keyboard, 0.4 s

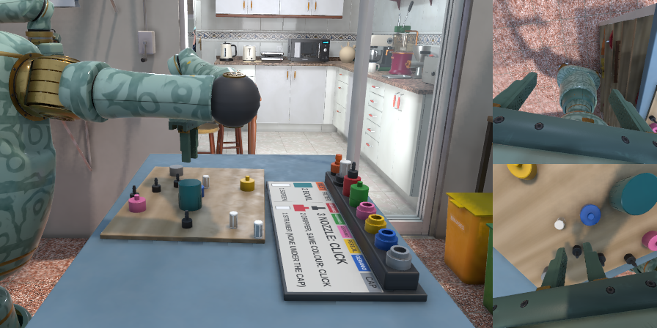R -134 286 993, 0 100 1, -34 1 -94, 26. L -571 154 1222, 0 100 0, 95 0 -32, 110. Base. Camera 384, 0 30 96, 100 -1 0

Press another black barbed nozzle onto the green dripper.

R> a29 f21 w14 q6
